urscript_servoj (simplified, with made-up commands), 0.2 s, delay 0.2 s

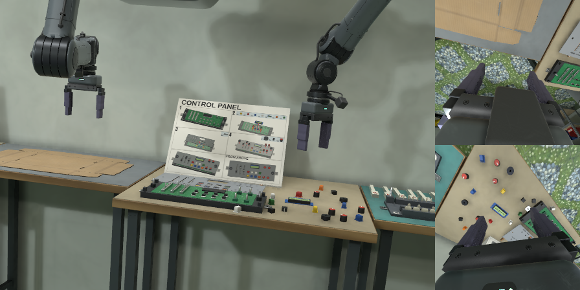R joints 44 92 -99 125 -40 -26 58, 184 -427 196, 0 0 -100, -79 61 0, 94. L joints -30 -5 10 130 5 -100 -16, 253 300 216, 0 0 -100, 0 -100 0, 94. Torso joints 657. Base. Camera -1222 -343 401, 98 13 -16, 15 -99 8
right: servoj([0.7657, 1.6106, -1.7229, 2.1777, -0.6984, -0.4555, 1.0104])
right: rq_move(0)
left: servoj([-0.5152, -0.0858, 0.1793, 2.2727, 0.0880, -1.7510, -0.2844])
left: rq_move(0)
set_torso([0.657])
set_base([0.000, 0.000, 0.0000])

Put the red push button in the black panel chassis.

right: servoj([0.7648, 1.6103, -1.7240, 2.1788, -0.6959, -0.4574, 1.0103])
left: servoj([-0.5153, -0.0836, 0.1792, 2.2727, 0.0876, -1.7523, -0.2830])
set_base([0.002, -0.006, 0.0751])
